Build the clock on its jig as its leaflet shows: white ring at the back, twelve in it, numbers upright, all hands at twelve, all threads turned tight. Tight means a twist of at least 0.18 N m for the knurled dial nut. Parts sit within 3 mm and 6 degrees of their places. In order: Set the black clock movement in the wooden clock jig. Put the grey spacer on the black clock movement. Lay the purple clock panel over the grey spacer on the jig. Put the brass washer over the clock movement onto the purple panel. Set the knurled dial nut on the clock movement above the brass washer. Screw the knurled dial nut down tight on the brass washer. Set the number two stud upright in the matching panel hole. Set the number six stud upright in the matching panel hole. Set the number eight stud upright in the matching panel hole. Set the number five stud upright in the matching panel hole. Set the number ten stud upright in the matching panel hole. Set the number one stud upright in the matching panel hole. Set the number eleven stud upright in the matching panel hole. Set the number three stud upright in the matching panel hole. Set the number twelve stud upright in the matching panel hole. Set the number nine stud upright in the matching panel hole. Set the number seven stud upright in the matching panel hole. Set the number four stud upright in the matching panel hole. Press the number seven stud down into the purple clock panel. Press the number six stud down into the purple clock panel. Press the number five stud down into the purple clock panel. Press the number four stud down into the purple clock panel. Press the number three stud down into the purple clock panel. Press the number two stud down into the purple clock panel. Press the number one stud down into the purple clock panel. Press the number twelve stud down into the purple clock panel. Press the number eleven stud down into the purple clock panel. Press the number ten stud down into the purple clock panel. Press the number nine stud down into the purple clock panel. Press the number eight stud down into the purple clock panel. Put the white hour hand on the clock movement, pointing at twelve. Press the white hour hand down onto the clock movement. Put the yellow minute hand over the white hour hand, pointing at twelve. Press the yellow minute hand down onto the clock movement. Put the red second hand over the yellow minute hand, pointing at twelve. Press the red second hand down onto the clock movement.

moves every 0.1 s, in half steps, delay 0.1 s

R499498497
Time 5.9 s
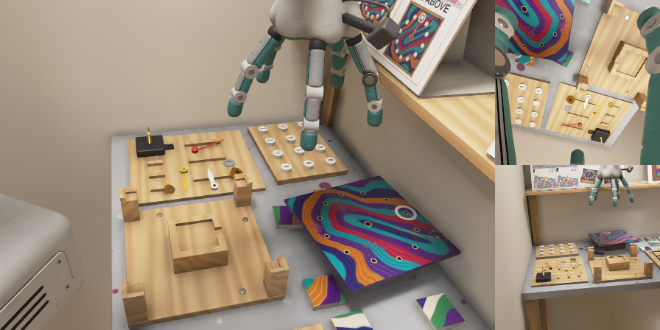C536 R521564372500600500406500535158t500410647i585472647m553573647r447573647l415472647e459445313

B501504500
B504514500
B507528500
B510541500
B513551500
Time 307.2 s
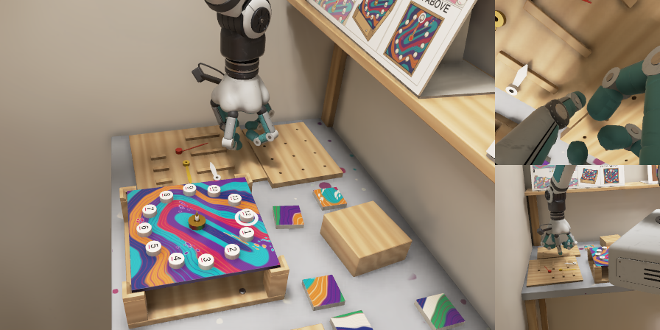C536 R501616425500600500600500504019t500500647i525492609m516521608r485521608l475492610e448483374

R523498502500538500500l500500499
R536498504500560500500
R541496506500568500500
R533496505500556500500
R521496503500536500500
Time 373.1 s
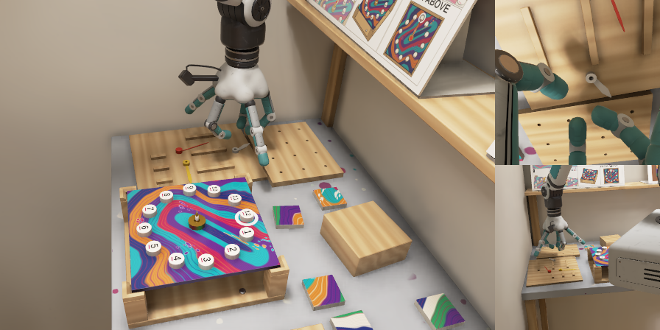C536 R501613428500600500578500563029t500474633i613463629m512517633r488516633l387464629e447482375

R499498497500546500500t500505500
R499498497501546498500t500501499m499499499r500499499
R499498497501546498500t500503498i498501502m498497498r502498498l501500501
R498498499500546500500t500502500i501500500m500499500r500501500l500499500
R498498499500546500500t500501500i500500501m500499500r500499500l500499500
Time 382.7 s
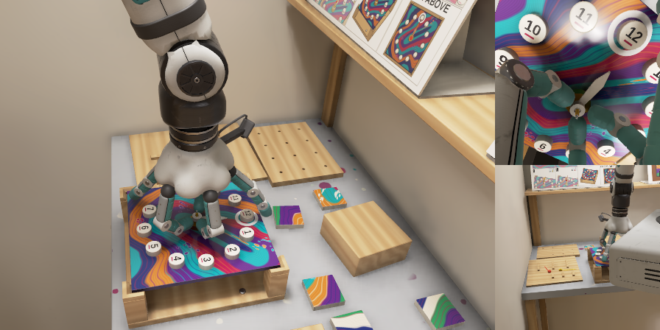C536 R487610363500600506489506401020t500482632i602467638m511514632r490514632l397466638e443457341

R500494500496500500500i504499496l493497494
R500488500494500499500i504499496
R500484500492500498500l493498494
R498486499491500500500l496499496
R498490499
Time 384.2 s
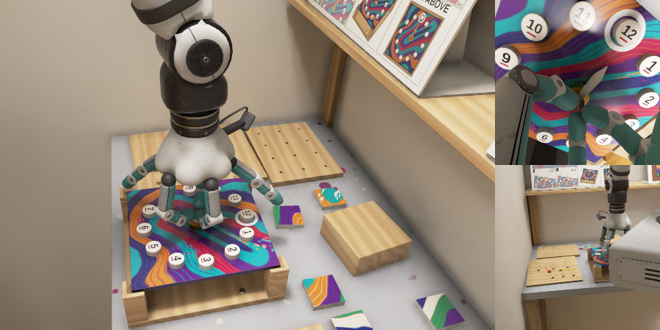C536 R487607363500600500489500401009t500487632i613463629m507510633r492510632l388463629e441456343

R498504499t500503499i499500501m498498499r502498499l502501502
R498506499t500504498i497501502m497496497r504496498l504501503
R500506500t500505497i495502504m496496496r504496497l506502505
R500506500t500497503i504499497m500502502r500501502l496499496
R499504497l491497492
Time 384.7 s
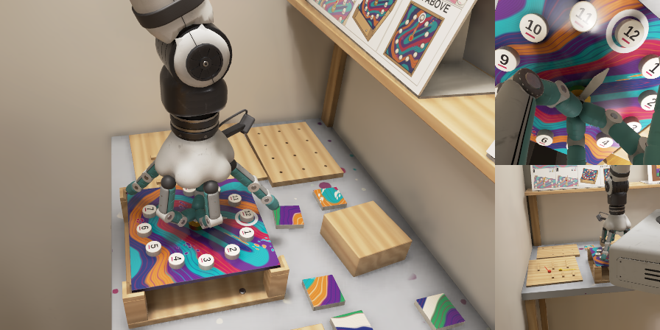C536 R487608363500600500489500401001t500493629i607465634m507505630r493507630l395466636e442457343

Rt500494505m500504503
Rm501504503r500503502
Rm501503502r500503502l498499498
R498504499t500496503r500503502
Rt500496503m501501501r500503502
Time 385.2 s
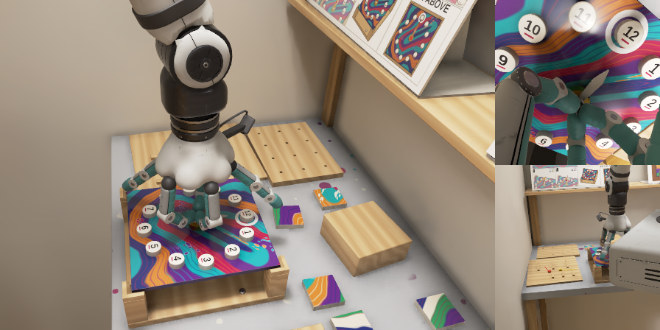C536 R487608363500600500489500401004t500490631i612464629m506508631r493508632l387463629e442457343

Rt500496504
R498504499500498500500r499503502
R498504499500490500500r499502501
R498504499500484500500t500496504
R498504499500488500500r500501501
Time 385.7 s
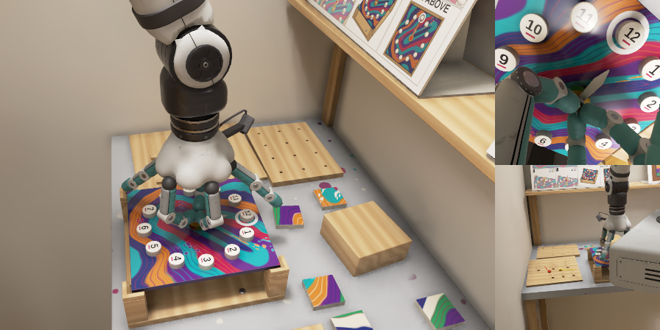C536 R487608363500600500492500400005t500489632i613464629m507508631r493508632l387463629e442457343

Rt500496505
hold
Rt500495505
hold
R498506499m500501501
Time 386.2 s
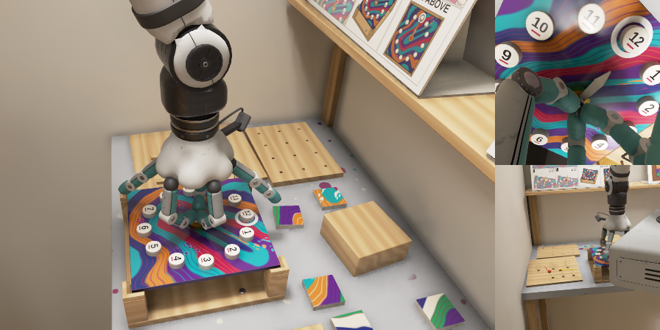C536 R487608364500600500497500400005t500489632i613464629m507508631r493508632l387463629e442457343

R498510499
R498516499
R498520499t500494505
R496520498r501502502
Rt500494506m500502502
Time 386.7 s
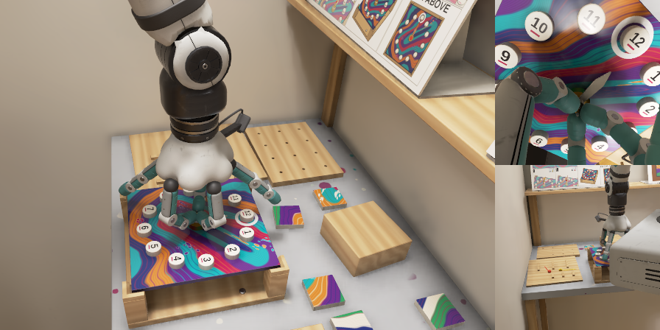C536 R487609364500600500497500400005t500489631i613464629m507508631r493508631l387463629e442457343

Rt500498502m500501501r500501501
Rt500501500i497501503m499500500r501500500l503501502
Rt500503499i494502505m498498499r503498499l506502506
R498512499m498499500r502499500
R498498499t500497502i499500501m500502502r500502502l501501501
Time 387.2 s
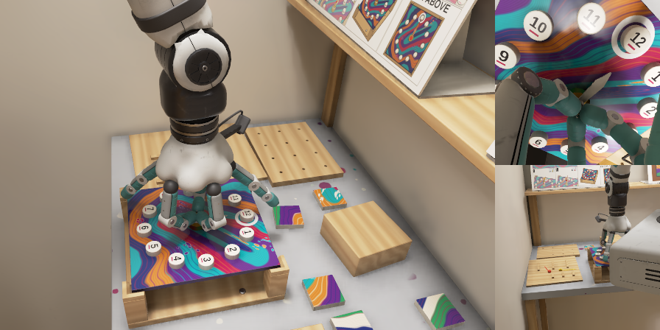C536 R487609363500600500497500400003t500491629i609465633m507507629r493508629l391464632e442458343

R498486499t500492503i504498497m503507503r497506503l497499497
R498476499t500491503i505498496m504508503r496507503l495499495
R498474499i503499497
Rl498499498
R499496497t500499500m501501500r499501500
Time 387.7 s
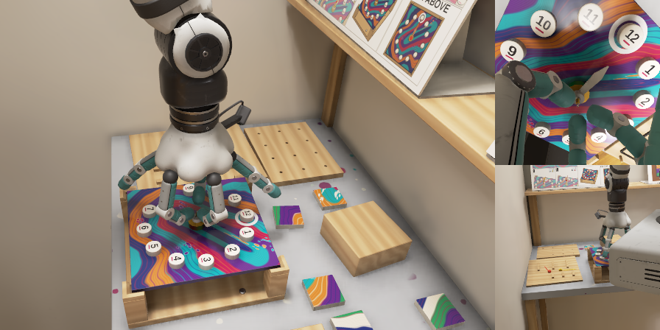C536 R487605364500600500497500400019t500482633i612463630m510514633r490514633l388464629e440455342

hold
hold
R498488504500486500500t500497500m502502500r499502500
R495478511500468500500t500495500m503504500r498503500
R494480522500444500500t500496500r498503500
